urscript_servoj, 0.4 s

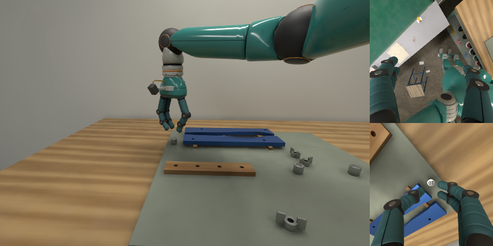R joints 69 63 -46 66 78 -94 11, 560 -418 909, 0 -1 -100, 100 7 0, 24, tips 0 -21 146, 12 20 146, -12 20 147. L joints 170 87 -118 93 -48 116 -52, 327 330 1317, 0 0 -100, 0 -100 0, 126, tips 0 75 145, 12 -74 147, -12 -74 147. Torso joints 470. Base. Head -46 16. Camera 173 -67 1068, 67 -69 -28, -72 -70 0
servoj([1.2107, 1.0959, -0.8102, 1.1468, 1.3638, -1.6403, 0.1875]) # right
rq_move(206) # right
set_thumb([0.000, -0.021, 0.146]) # right
set_index([0.012, 0.020, 0.146]) # right
set_middle([-0.012, 0.020, 0.147]) # right
servoj([2.9595, 1.5158, -2.0641, 1.6281, -0.8334, 2.0168, -0.9101]) # left
rq_move(0) # left
set_thumb([0.000, 0.075, 0.145]) # left
set_index([0.012, -0.074, 0.147]) # left
set_middle([-0.012, -0.074, 0.147]) # left
set_torso([0.470])
set_base([0.000, 0.000, 0.0000])
set_head([-0.7993, 0.2803])

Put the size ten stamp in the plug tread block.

servoj([1.1815, 1.0833, -0.8127, 1.1464, 1.3516, -1.6076, 0.1812]) # right
rq_move(205) # right
set_thumb([0.000, -0.022, 0.146]) # right
set_base([0.000, 0.000, -0.0004])
